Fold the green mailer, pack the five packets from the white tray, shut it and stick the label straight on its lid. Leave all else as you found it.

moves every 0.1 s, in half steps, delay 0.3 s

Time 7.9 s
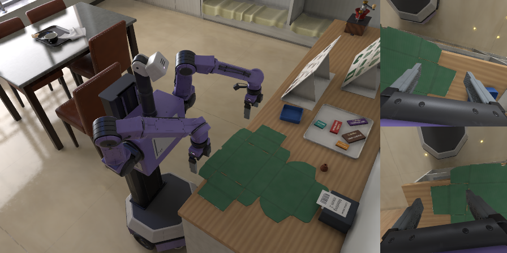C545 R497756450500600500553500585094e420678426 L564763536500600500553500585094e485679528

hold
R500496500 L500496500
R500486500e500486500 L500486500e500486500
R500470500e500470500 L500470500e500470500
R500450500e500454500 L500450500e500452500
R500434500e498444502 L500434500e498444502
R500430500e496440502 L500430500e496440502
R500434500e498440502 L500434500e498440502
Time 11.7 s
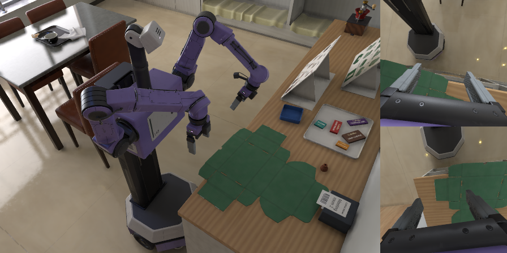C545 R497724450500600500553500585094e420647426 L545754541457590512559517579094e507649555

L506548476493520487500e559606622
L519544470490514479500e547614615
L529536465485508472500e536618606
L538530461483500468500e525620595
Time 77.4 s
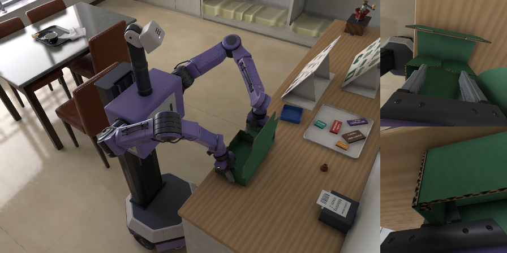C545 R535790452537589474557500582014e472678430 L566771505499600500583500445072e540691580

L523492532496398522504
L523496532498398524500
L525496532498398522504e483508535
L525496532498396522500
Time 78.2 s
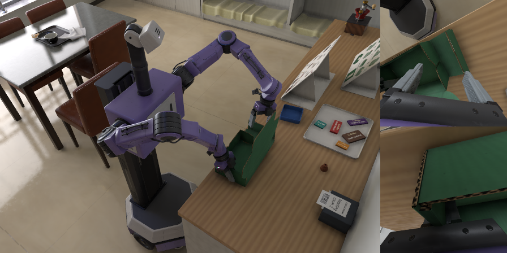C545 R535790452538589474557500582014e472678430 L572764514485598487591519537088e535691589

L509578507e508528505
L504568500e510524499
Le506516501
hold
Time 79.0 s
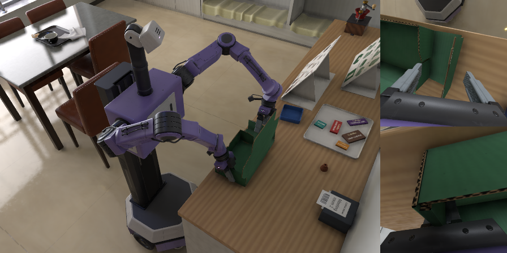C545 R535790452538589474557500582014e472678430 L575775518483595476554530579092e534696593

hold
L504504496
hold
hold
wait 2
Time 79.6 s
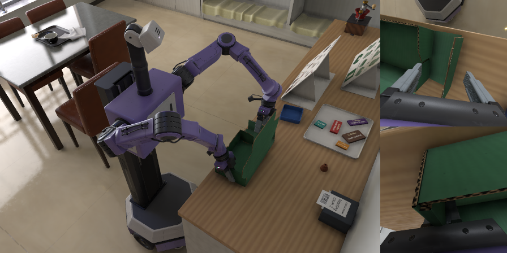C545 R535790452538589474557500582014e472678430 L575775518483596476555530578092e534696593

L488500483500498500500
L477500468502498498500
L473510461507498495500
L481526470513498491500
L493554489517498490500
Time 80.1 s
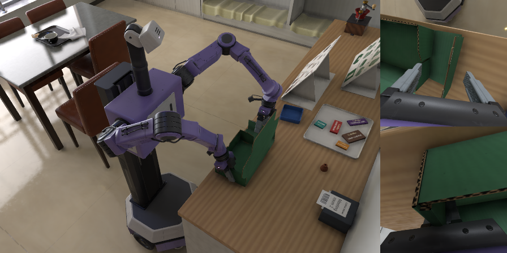C545 R535790452538589474557500582014e472678430 L575775518483596476554530579092e535695593

L505576507515500489500
L507580509506500497500
L502570500494500503500
L497544490487500509500
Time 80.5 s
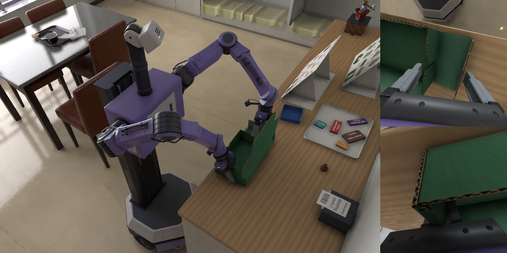C545 R535790452538589474557500582014e472678430 L571778513487597480554524581092e536692588

L493526487485500511500
L493520489e503522506
R505512494 L495512489498500504500
L493500487
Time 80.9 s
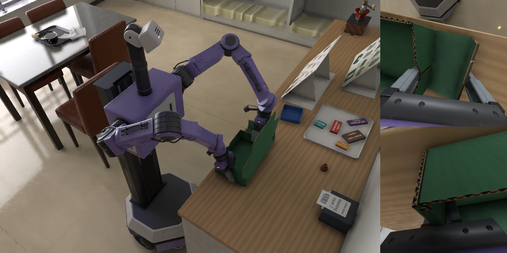C545 R535790452538589474557499582014e472678430 L571786513487597479555524580093e538694586

L489488485
L486470479
R505512494 L483456472
L477448466
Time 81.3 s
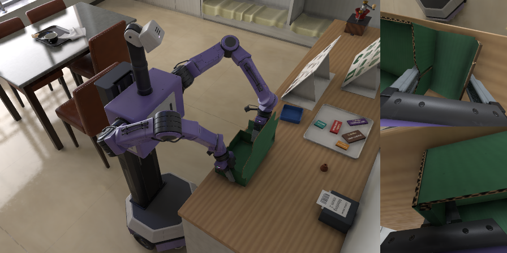C545 R535790452538589474557500582014e472678430 L571787513484596475554530579094e538697588

L474450459
L470456453
L468462451
L470466451
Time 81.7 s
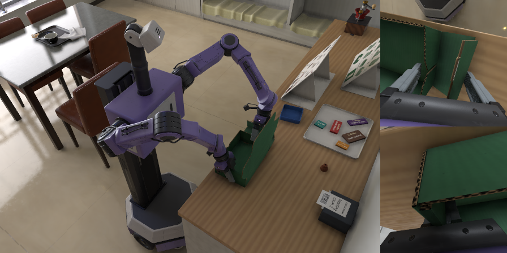C545 R535790451538589474557500582014e472678430 L570782511486596477554527580094e537694587

L468474451e504484478
L470482453
L472490455
L479496466
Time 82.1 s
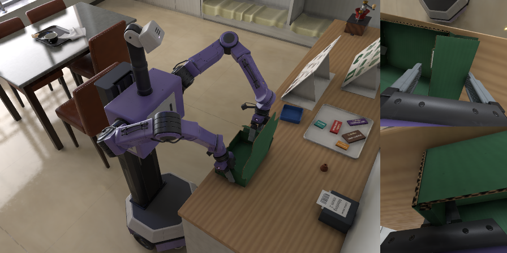C545 R535790451538589474557500582014e472678430 L565775504485596477554528579093e537690585

hold
hold
hold
hold
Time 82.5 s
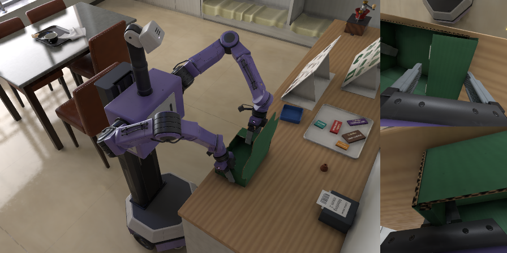C545 R535790451538589474557500582014e472678430 L561772498484596476554528579093e538687581

L508510505
L515518507500500500476
L522528506497500492500
L526536498496500482487
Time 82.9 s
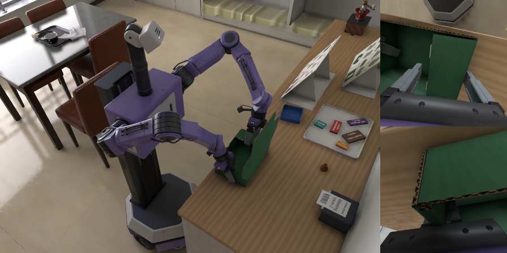C545 R535790451538589474557500582014e472678430 L560772497484596476554529579093e538687581

L523542490493498469500
L525544492494498461492
L522540498494496457500e494488501
L520540500494496455489
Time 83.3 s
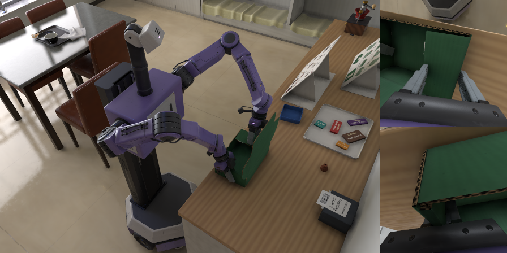C545 R535790451538589474557500582014e472678430 L563776498489596475555526579067e538688581

L520532504498494454500
L518532504499492452490
L518530504498492456490
L518530500496492459493
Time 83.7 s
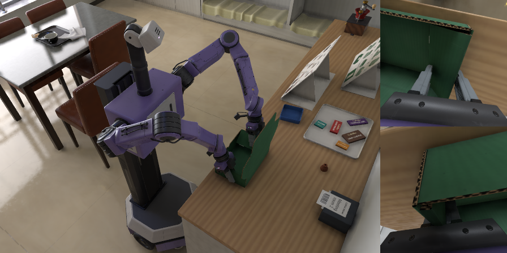C545 R535790451538589474557500582014e472678430 L566781498511596474558515580049e538686581

L516526501495494471500
L514524503496496484490
L513520507499498494487
L511520509500498500490
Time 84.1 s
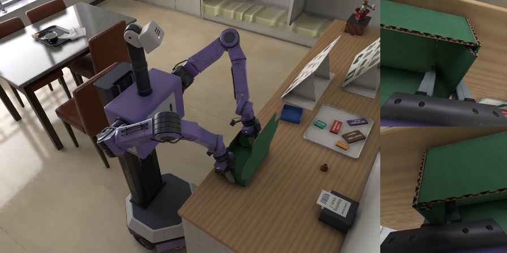C545 R535790451538589474557500582014e472678430 L568785499535590474557501582035e537681576

L511518509500498500490
L511518507500498500490
L510520505500500500490
L508526503
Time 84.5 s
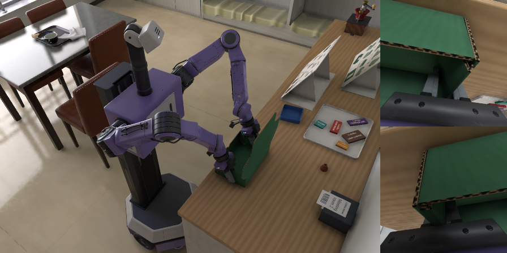C545 R535790451538589474557500582014e472678430 L570787500539588473557500582022e538683577

L506530503
L506534501
L506530501502498502494
L506526501502498502490
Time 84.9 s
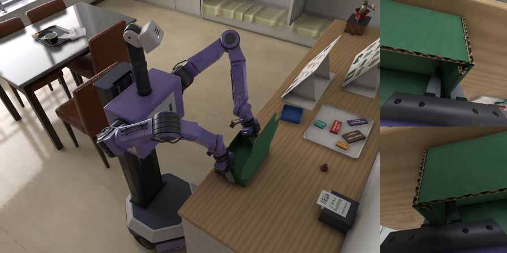C545 R535790451538589474557500582014e472678430 L570788500539588472557501582016e538684578

hold
L506524501502500500493
L504524500500500500493
L504526500500500500493
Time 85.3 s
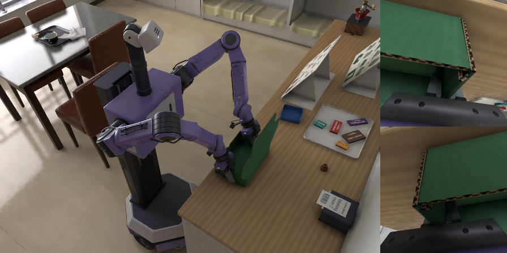C545 R535790451538589474557500582014e472678430 L570789501539588473556500583014e539685577

hold
hold
hold
hold
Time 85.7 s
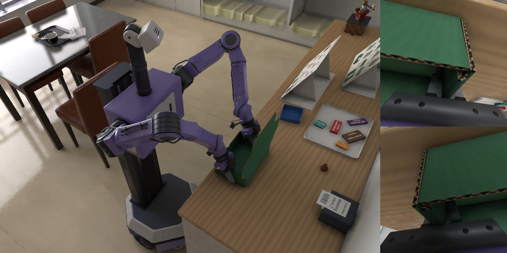C545 R535790451538589474557500582014e472678430 L570789501539588473556500583013e539685577

hold
R508512497 L504526498500500500508
R511514493498498498500 L504528498
R513518493 L504532498
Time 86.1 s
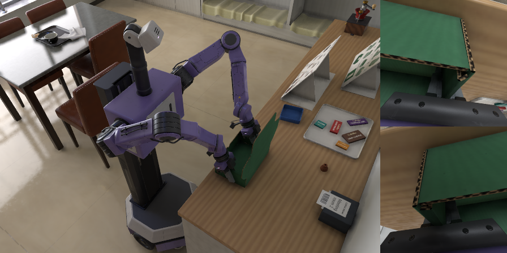C545 R535790451538589474557500582014e472678430 L570789501539588473556500583013e539685577

R513522493 L504534498
R513526493 L504536498
R513530493 L506538499
hold
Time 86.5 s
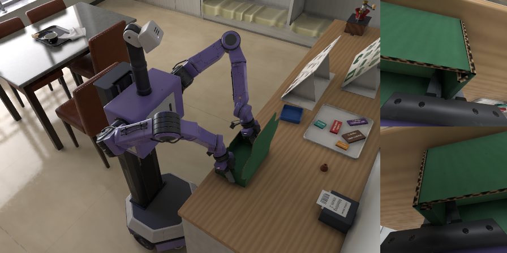C545 R535790451538589474557500582014e472678430 L570789501538589474556500583014e539684576

hold
hold
R510506497500500502500 L510508497500500502500
hold
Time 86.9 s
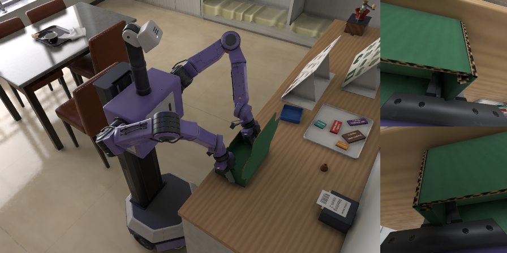C545 R535790451538589474557500582014e472679430 L570790501538589474556500583014e540684574

hold
hold
R506506499
hold
R508510497498500496500 L506512497497502494500
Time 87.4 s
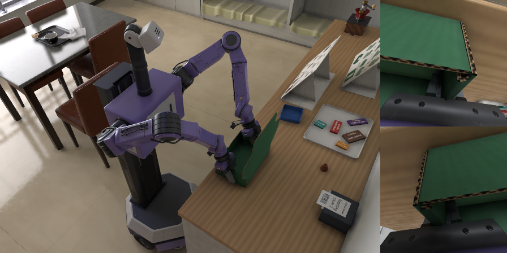C545 R535790451536590474557501582014e472678430 L570790501536590475556500583014e539683574

R509514495497498494500 L504516496495502491500
L504516496495502489500
hold
hold
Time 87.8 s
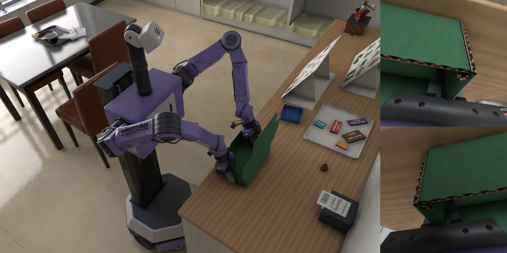C545 R535790451536590474557500582014e472678430 L570790501536590475556500583014e539683574

hold
hold
hold
R509506495498498496505 L504510498496500496505
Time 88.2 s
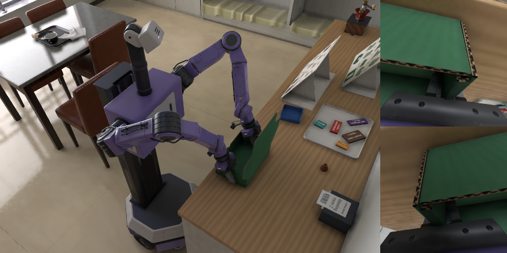C545 R535790450537589474557500582014e472678430 L571790500538589474556500583014e539684574

R509500495498498496516 L502502498496500496516
R510498497 L502500496
R508492499498500498500 L500496496498500496500
R500480504501502510500 L492482503510500503500
R487464511506502523500 L483464510521498512500
R476448518511502535500 L476448518530496521500
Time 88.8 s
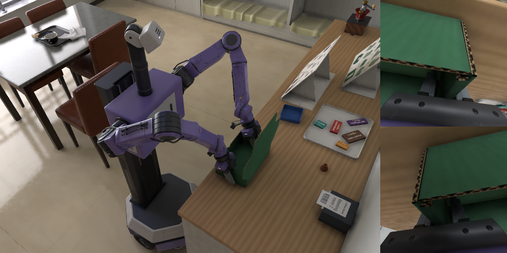C545 R536790450538589475556499583030e472678430 L571790500538589474557500582030e539684575

R468438521514502542500 L472438521534496527500
R466436523516502546500e486506455 L468434523537496530500
R466434523518504548500e492510461 L468432523537496532500
R466434525518504548500e497512472 L466432523539496534500
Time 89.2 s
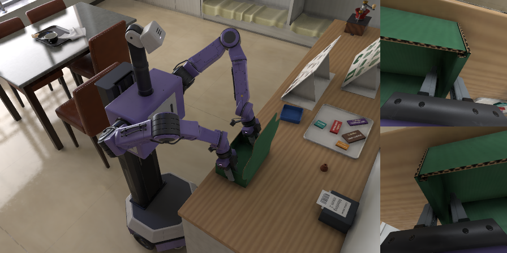C545 R534784452528593476557503582030e470676428 L568785502533593483556496583030e537678572

R466436523516502546500 L466434521537496534500
R472454517513502535500 L473450513528498525500
R483474510508500521470 L481472506517500516470
R493494505 L492494503
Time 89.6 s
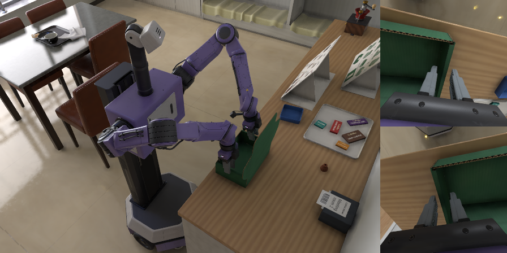C545 R529774455505599484557510581030e468677422 L564775505518598502555489582030e532670568

R498506502502500504500 L496506502
L500508500
L500506500
R500504500
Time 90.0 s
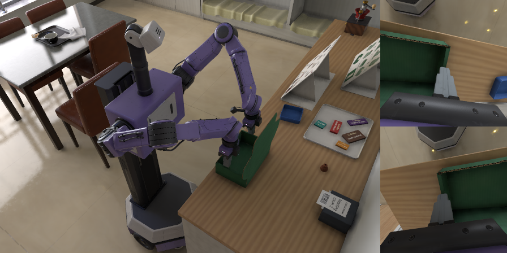C545 R527770457494599488556513582000e468678421 L561770507509599511556486581000e531668565

hold
hold
hold
hold
hold
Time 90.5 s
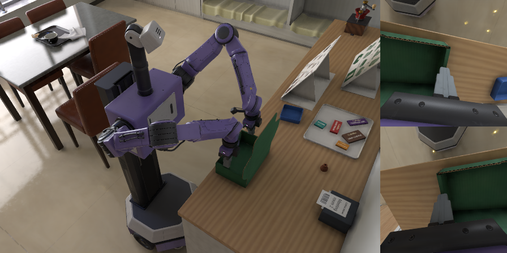C545 R527771457493599488556514582000e469678421 L561771507509599511556486581000e532668565

hold
R498500500
R496500502 L498500502
R494498501 L496498502
hold
R496498500
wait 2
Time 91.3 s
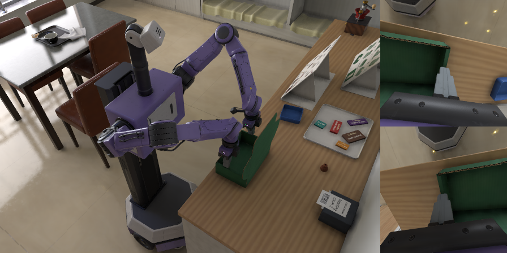C545 R526771457493599488556514582000e469678421 L561771507509599511556486581000e532668565

hold
R502508498 L502508500500498502500
R506516497500500502500 L502514498
R506524497 L502522498
R504526498 L502524498500498502500
R502526500 L502526500
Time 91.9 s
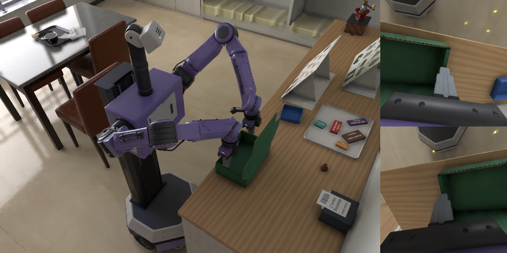C545 R526771457493599488556514582000e469678421 L560771507509599511556486581000e531668565

R500528500 L500528500
R500534500e509520495 L502534502
R500538498e509520495 L502538502
hold
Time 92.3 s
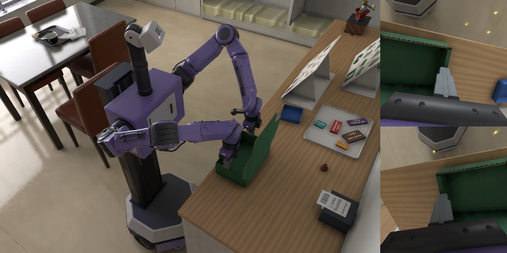C545 R527773457492599488556514582000e470680422 L561773507508599511555486582000e533669563

R500536498 L502536502
R508504499500500502500 L508506499500500502510
L508506499500500502505
hold
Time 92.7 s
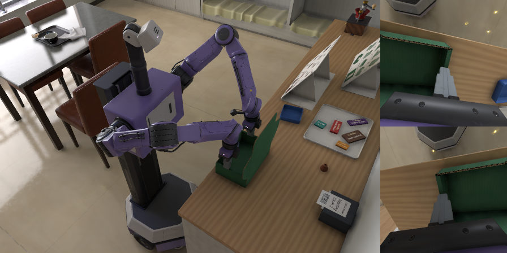C545 R527774457493599488556513582000e471681421 L561774507509599511555486582000e533669562

hold
hold
R502502498 L504502498
R500494498502500498510 L502496500500500502505
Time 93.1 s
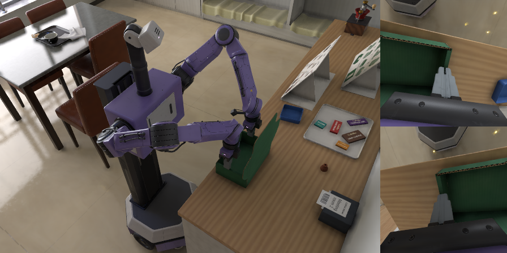C545 R527774457492599488556514582000e470680422 L561774507508599512555486582002e533669563

R495478493502500498508 L500484498
R485460485502500498504 L498472496498500502507
R465456463502498498500e456468456 L488464483
R444466438504498496509 L477464472496500502510
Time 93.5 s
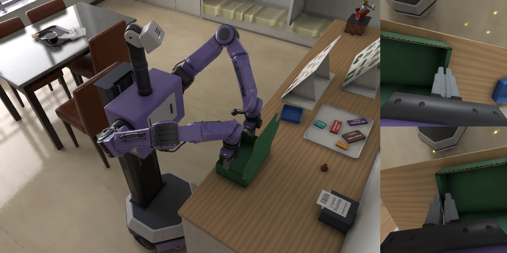C545 R527773457492599488556514582009e470680422 L561773507508599511556486582004e533669563

R425480417506498497500 L466474453496498502500e496488484
R417490402508498497510 L457482440494498503511
R411494397508498497500e395486404 L452490431493498505500
R409496397508498497509e386494405 L449492427491498505511
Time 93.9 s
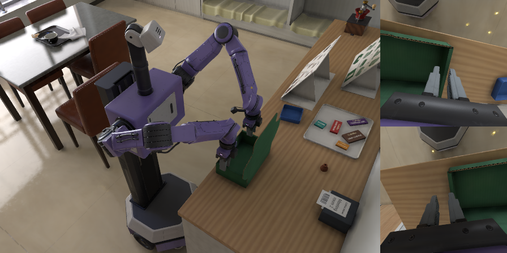C545 R522767451494599490556512582024e465676416 L560768504507599510556488582021e531667563

R407496397506498497500e380504410 L447494425491496505500
R407494397506498497510e371510416 L445494423491496505510
R407496397506498497500e365520423 L447494425491496505500
R409494397506498497507e360528431 L449494427491498507507
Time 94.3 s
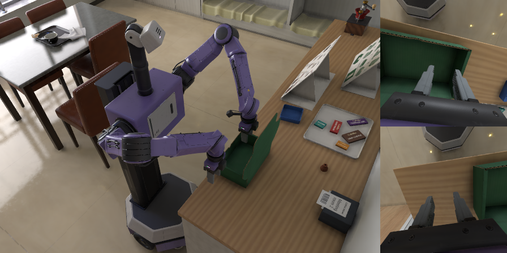C545 R510766436497600494555507583043e450673402 L553767494505600507555492583043e531666559

R413496403506498497500e363536443 L452494433491498505500
R422496412506498497500e374540456 L457494440491498505500
R445498439e410532471 L470496457
R467500465
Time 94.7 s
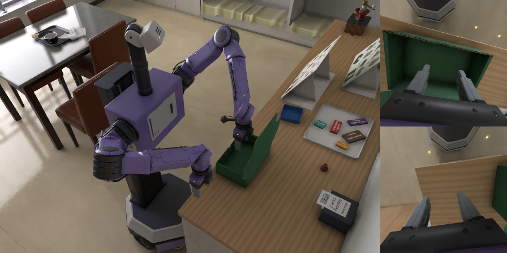C545 R496765420500600498554502584059e430675390 L545766483502600503553497584060e530665551

L493500491498500502500
hold
hold
hold
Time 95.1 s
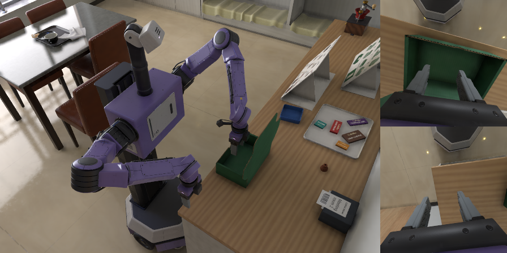C545 R487765411501600501553499585059e413680384 L540765476500600500553500585060e530665546

R500498498
R500490500e502490500 L500490500e500490500
R502474500e502474500 L500474500e500474500
R500454500e500456500 L500454500e500456502
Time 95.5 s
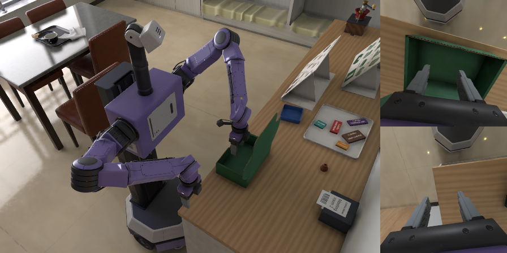C545 R487765411501600500553499585059e413680384 L540765476500600500553500585060e530665546

R500438500e500442502 L500438500e498442504
R498430500e498436502 L500430500e498436504
R500432500e500436502 L500430500e498436502
R500442500e502440498 L500442500e500440500
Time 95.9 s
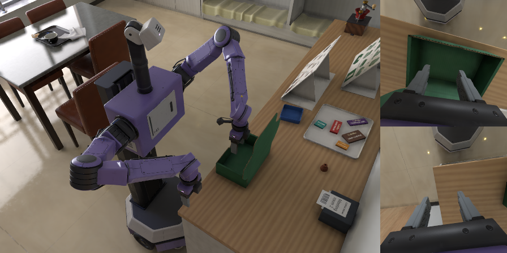C545 R487761410501600500553499585059e413678384 L540761476500600500553500585060e530662546

R500460500e504454498 L500462500e502454496
Re504472498
hold
R500498500
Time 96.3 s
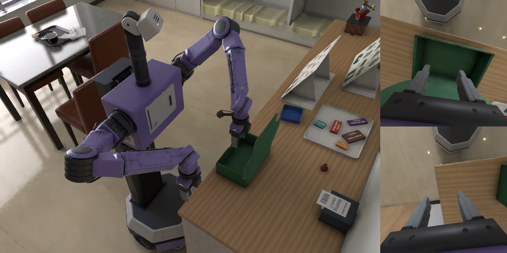C545 R487751410501600500553499584059e413668384 L540751476500600499553500585060e530652547

hold
L500498502
hold
hold
B500500498
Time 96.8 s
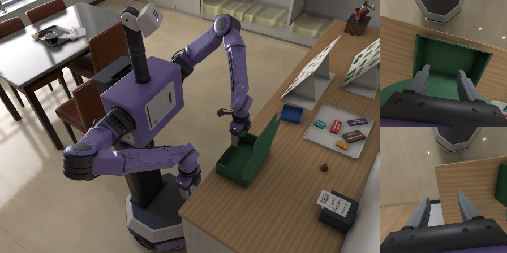C545 R487749410501600500553499585059e413665384 L540749476500600500553500585060e530649546

B500500493
B500500486
B500500478
L498500498 B500500472
R498500500 B500500465
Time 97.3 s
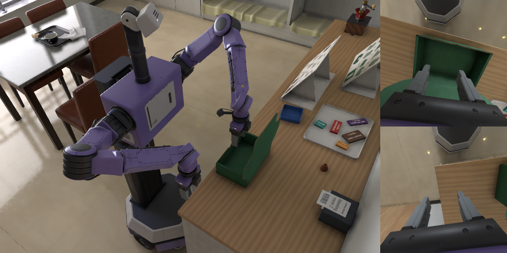C545 R487749410501600500554499584059e412665384 L540749476500600500553500585060e530649546

R498500500 L498500498 B500500459
B500500452
B500500446
B500500441
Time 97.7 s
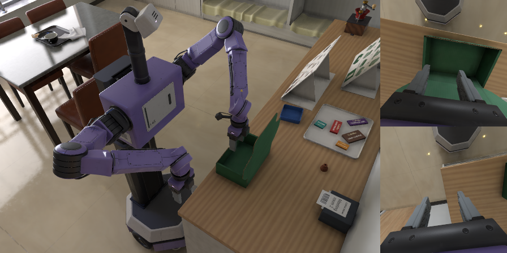C545 R480749406501600500560499580059e403665385 L537749468500600500559500581060e533649538

R498500500 B500500436
B500500431
R498500500 L498498500 B500500425
L498498498 B500500421
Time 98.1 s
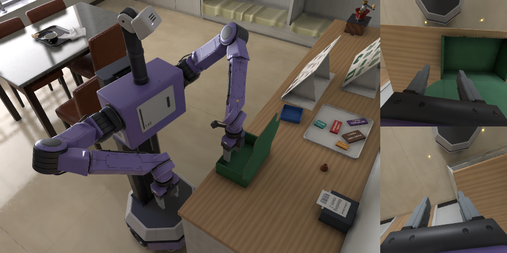C545 R464749400501600500571499571059e386665391 L530749453500600500570500571060e536649523

B500500418
B500500415
B500500412
B500500410
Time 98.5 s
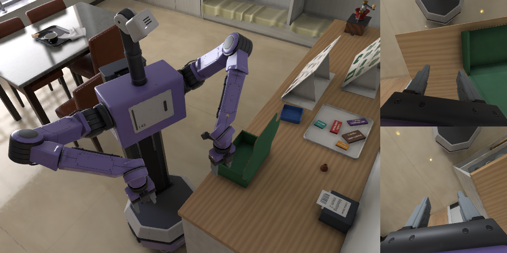C545 R442749396501600500583499555059e363665402 L517749434500600500583500556060e536649502

B500500409
B500500407
B500500406
L500500502500502500500 B500500406
